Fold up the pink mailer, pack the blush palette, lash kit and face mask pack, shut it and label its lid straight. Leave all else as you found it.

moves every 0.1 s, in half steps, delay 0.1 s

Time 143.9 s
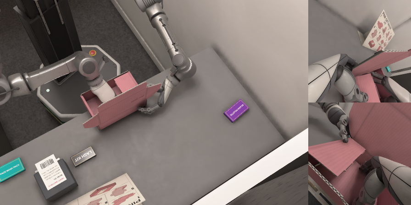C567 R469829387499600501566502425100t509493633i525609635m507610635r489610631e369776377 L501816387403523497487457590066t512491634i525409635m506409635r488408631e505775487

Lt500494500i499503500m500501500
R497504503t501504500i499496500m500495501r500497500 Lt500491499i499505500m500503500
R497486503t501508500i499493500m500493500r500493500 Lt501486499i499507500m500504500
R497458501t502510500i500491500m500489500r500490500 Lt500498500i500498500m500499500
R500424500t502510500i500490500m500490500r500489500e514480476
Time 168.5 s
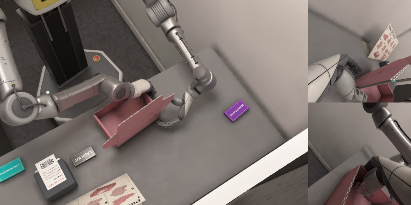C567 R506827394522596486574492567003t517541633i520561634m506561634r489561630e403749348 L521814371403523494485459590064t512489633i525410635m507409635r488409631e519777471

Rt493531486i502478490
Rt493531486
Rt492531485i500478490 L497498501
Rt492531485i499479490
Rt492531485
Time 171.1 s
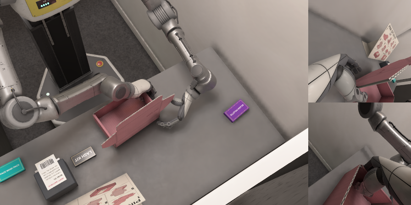C567 R506827394522596486575493566003t517541633i525560635m507561634r489560630e403752345 L521813371403524494484459590064t512489633i525410635m507409635r488409631e521785474

Rt492520492i498489495m500497499r500498499 L486502507502486501500
Rt493517493i498491496m500498499 L484506508502484501500
Rt494515495i498492497m500498499r500499500 L489512506502490501500
Rt494513496i498493498m500499500 L496516500
R498502499t494512496i499492497r500499500 L498516499
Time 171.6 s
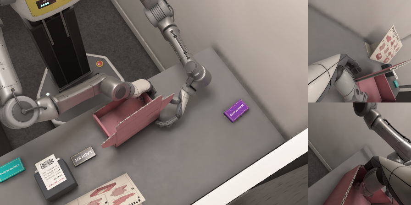C567 R506827394522596486575493566004t517540633i525561635m507561635r489561630e403752345 L519816372404523486477458588064t512489633i525410635m507409635r488409631e518789479

Rt495511496i499492497r500499500 L497514501
R498504499t495510496i499493497 L497516503t500498501
Rt495510497i499493498 L498520504
Rt495510497 L498526504t501496501
Rt495509497i499494498 L498528506
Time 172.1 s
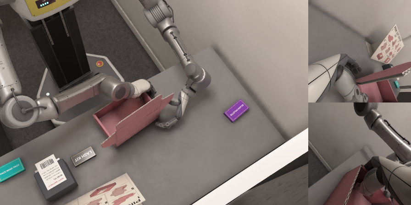C567 R506827394522596486575492566005t517540634i525562635m507562635r489561631e403753346 L519817371404523486477456587068t511493634i525410635m507409635r488409631e518788477

Rt495509497 Lt501493500
Rt496509497 L499522508t501490500
Rt496509497 Lt502489500
Rt497505499i500496499m500499500r500499500 Lt502488501
R498500499t500501500i500499500m500499500r500499500 Lt502487501
R498498499t500499500i500501500m500501500r500501500 Lt502485501
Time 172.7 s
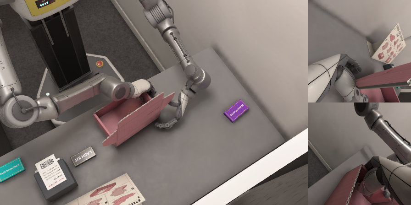C567 R506827394522596486574492566005t517540634i525562635m507562635r489562631e403753346 L518818370404523486477454586070t511495633i525410635m507409635r488409631e518788476

R500498500 Lt502484500
R500496500t500499500i500501500m500501500r500501500 L499516508t503483500
Rt500499500i500501500m500501500r500502500 L499506508t503483500
Rt499496500i500504500m500504500r500505500 L499500508t503482500
R502498501t499492500i500508500m500508500r500509500
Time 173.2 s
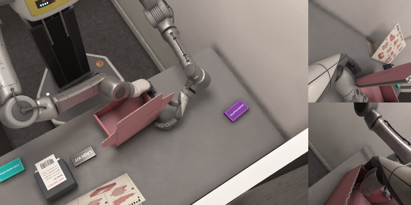C567 R506827394522596486575493566009t517539634i525564635m507564636r489564631e403752345 L518818371404523486477454586067t512492634i525410635m507409635r488409631e518788477

Rt498489500i500510500m500510500r500510500 Lt502485499
Ri500507500
Rm499504500 Lt502487499
hold
hold
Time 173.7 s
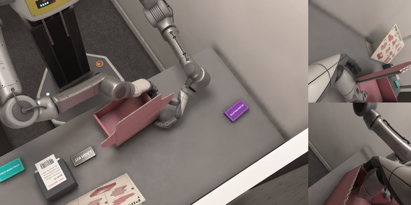C567 R506827394522596486575493566031t515527634i525575635m507575636r489575631e403752345 L518817371404523486477456587062t512488634i525410635m507409635r488409631e517789478

R499500497 Lt502489499
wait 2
Lt502490499
hold
R500498500
R499476502504504495500 Lt502490500
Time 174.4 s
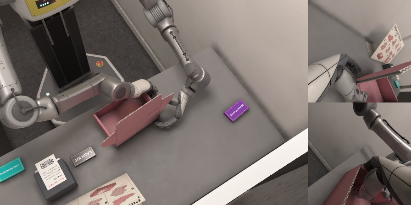C567 R506827394522596486575493566031t515527634i525575635m506575636r489575631e403752345 L518817371404523486477456587063t512488634i525410635m507409635r488409631e517789478

R498450504508508492500
R497430497508506501500
R499420487507504514500 Lt502490500
R499436482509502521500
R494464482510502524500
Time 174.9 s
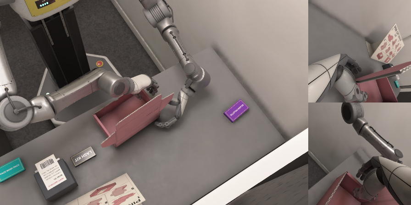C567 R506811392518598491578491562031t515527634i525575635m506575636r489575631e403743341 L518817371404523486477456587063t512488634i525410635m507409635r488409631e517789478

R485482483508502523500 Lt502491500
R480496481507502520500
R484506487506500511500
R492516494502500505500
R498520499
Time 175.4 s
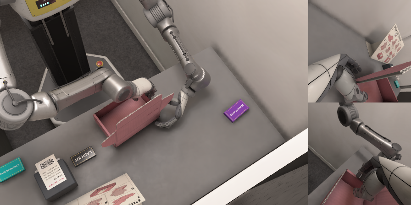C567 R501809388503600497579499561031t515527634i525575635m506575636r489575631e408726338 L518817371404523486477456587064t512489634i525410635m507409635r488409631e517789478

R500520500
R499518502
R497522501
R498526499i501503501
R496528498i501505501 Lt501492499
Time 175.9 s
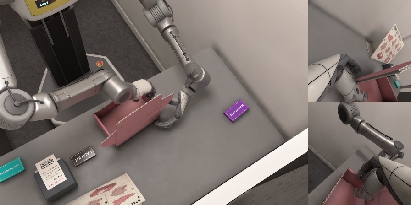C567 R502812389504600498579499561028t515527634i524570634m506573634r489575631e408729338 L518817371404523486477457587063t512488634i525410635m507409635r488409631e517789478

R496528498i501507502m501504502 Lt501493499
R496526498i501509502m501504503
R496518498i501510502m501507504
R497510501i501511502m500507504 Lt501493500
R497504501i501511502m500507505
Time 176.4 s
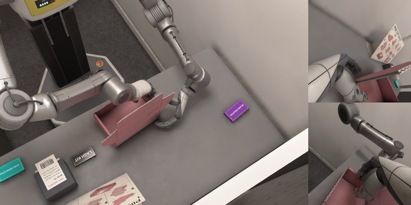C567 R502813388504600498579498561029t515527634i525571635m507573633r489575631e408729338 L518817371404523486477457587063t512489634i525410635m507409635r488409631e517789478

R499500502i501510502
R499500502i500509502m500506504
hold
hold
Ri500505500m500503501
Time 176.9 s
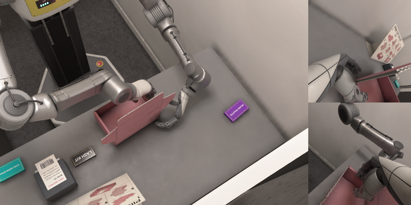C567 R501812388503600497579500561034t515527634i525577636m507576637r489575631e408728338 L518817371404523486477457587064t512490634i525410635m507409635r488409631e518789478

R500502504i500504500m500503500 L499504502
R500492504i501503500e506488500 L499492502
R499478502t500501500i500499500m500497499r500499500e503480497 L501478503t501493500i500502500m500501500r500501500
R486468492500510500500t501504500i500492499m500492498r500495500e485482489 L512478512i500505500m500505500r500505500
R471466486501520503500i500491499m500492498e463496485 L526488522t500501500
R467476486502528505500t501504500i500493499m500495499e457516489 L532494527498498499500t500499500i500501500m500500501
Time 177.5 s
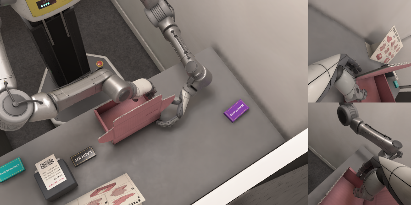C567 R501808387502600497581500558031t515528634i525577636m507574636r489574631e407725337 L520815372404523486477457587056t513483634i525412635m506410635r488410631e519789480

R471490486502532505500t500507498i499495499m500497499e463530495 L533496525498496499500t500492500i500504500m500501500
R478496486500536504500t500499500i500499500m500499500e467532497 L535500525499494497500t500501500i500501500
R480496485500536504500t500501500i500499500 L537500526499494497500
R480498485502536505500t500510497i500494498m500497499 L535500525499494497500t499505500m500501500
R481498483502536505500t500500501i500500501m500501500 L533500525499494497500i500499500m500501500
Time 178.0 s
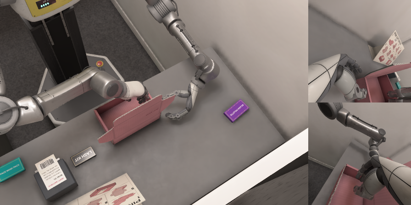C567 R494804383497600499595503531021t516532634i525570635m507569635r489570631e396732335 L530814379405525482473458587051t513482634i525415635m506413635r488413631e522787485

R482500482500536504500i500501501m500501500 L534500523499492497500
R484502480500536504500m500502501 L537498520501492498500
R491508481502536505500i500501500 L538500512501494498500
R496516483502536505500t500499500 L539500501499494497500
R499520487500536504500 L537500489499492497500
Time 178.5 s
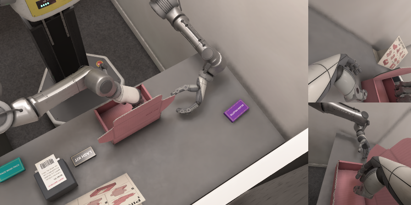C567 R490805378492600503600508497020t516532634i525569636m507570635r489570631e391740336 L541815384407526476466459585053t513484634i525415635m506414635r488413631e525786488

R498522490500534504500 L534496482499492497500
R497524492500536506500 L526492474500494496500
R499524493500536506500e517526516 L518490468500494496500
R498524495500536504500e517524516 L505484467499492497500
R500524496500536504500 L492476468501492498500
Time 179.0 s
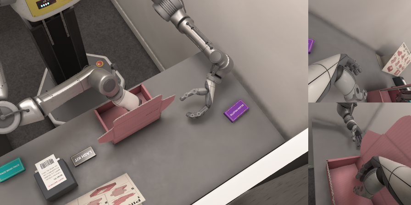C567 R490811375489599508592513464021t515532634i525569636m507570635r489570631e393748340 L550814378409528470460461583053t513484634i525415635m506414635r488413631e528782482

R500524496500536504500 L479472474502492496500
R499522497502534505500 L471472477499494497500
R500522496500536504500 L467472480498496499500
R500524496500536504500 L466470482
R500534496500532504500 L467470486
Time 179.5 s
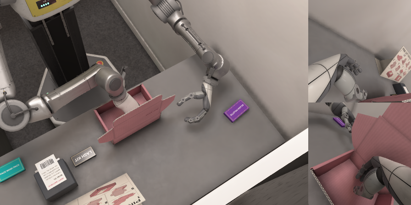C567 R491818374488598513574518435021t515532634i525569636m507570635r489570631e397756345 L545807370412530464454462580053t513484634i525415635m506414635r488413631e525784481

R502540494500526504500 L470470489
R502536494499516502500e513516516 L481480494
R503528493 L490492498
R502522494
R499520497
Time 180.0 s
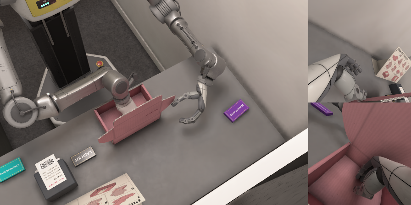C567 R492828372488598516559521422021t515532634i525569636m507570635r489570631e400762350 L539802367412530464454462580053t513484634i525415635m506414635r488413631e524785482

R496516500
hold
Ri501503501m500503501
Rm500504501
Ri501505502
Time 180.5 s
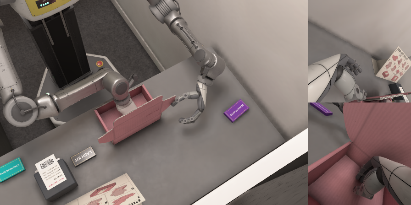C567 R492829371489598515559518421018t515532634i524567634m506567635r489570631e400763351 L539802368412530464454462580053t513484634i525415635m506414635r488413631e524785481

Rm500505501
Ri501506502m500506501
hold
Ri501507502m500506501
Rm500507501
Ri502508502
Ri502508503
Ri502508503m500507502 L496500498500504500500
R496514500503500503500i502509503m500507502 L489500495500514500500
L483498499501518498500
Rm500507501 L482498512
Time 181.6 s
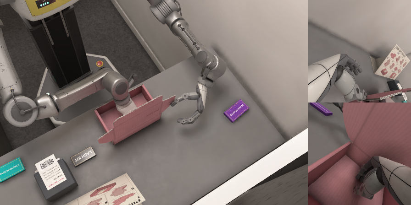C567 R492829371489598515559519421020t515532634i524567635m506569635r489570631e400763351 L538802367409530470460462583053t513484634i525415635m506414635r488413631e525784479

Ri502510503 L480500522
Ri502511503 L477500525
Rm500508502 L473498523t499503501
Ri503512503 L466496518
Rm500508501 L460492513499498502500t499506501
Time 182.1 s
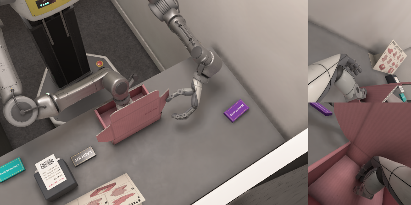C567 R492829371489598515559519421020t515532634i524567635m506569635r489570631e400763351 L532802373409531472461462584049t514480634i525415635m506414635r488413631e523786485

Ri503513502 L454488507t499507500
L453490498t500501500i500503500m500503500r500503500
R496516500m500509501 L455490488t500497499i500501500m500501500r500505500
Ri503513503 L460490481t501486498i500506499m500503499r500505500
L464492476t502475494i499513498m500506498r500504500
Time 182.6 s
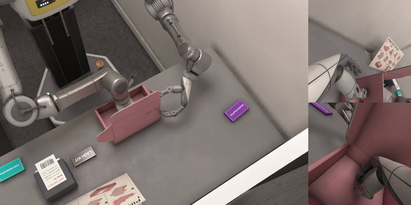C567 R492829372489598515559519421021t515532634i525568635m507570635r489570631e400763351 L521799373409530471461462584047t514479634i525416635m506416635r488417631e519790489

Ri503513503 L470494474500498500500t502476494i499513498m500507498r500503500
Rm500507502 L475496477t501483496i499509499m500506500
Ri503514503 L481498479t500489497i500507499m500507500r500505499
L484498482t499491498i500508498m500507499r500506499
L487498484t498492498i500509498m500508498r500506499
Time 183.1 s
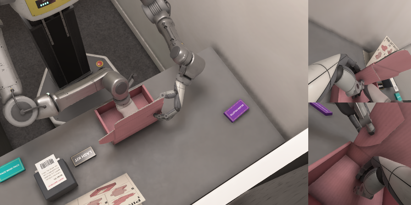C567 R492829372489598515559519421021t515532634i525568635m506570635r489570631e400763351 L515798368409530470460462584013t518457629i524430633m506425634r488420631e516791485

Ri503515503 L492498488t498492498i500508499m500507499r500505499
L493498491t498491497i499507499m500506499r500505499
L492496492t498488496i499507498m500505499
Rm500506502 Lt499486495i499507498m500506499
Ri504515503 L491494496t499485494i500508498m500507499
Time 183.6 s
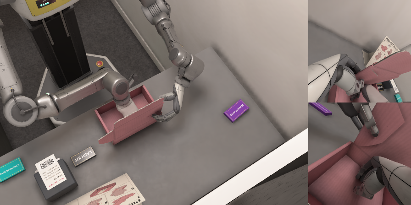C567 R492829371489598515558519421021t515532634i525568635m506570635r489570631e400763351 L514798366409530470460462583006t518455630i524436633m507430633r488425630e515791483

Ri504516503 L489494495t499484493i499510497r500504500
Lt499483493i499511497m499509498
L490494494t499481492i499512496m499510497r500505499
Ri503515503m501505502 Lt499480491i499513496r500506499
L493492497t499478490i499513495m500512496
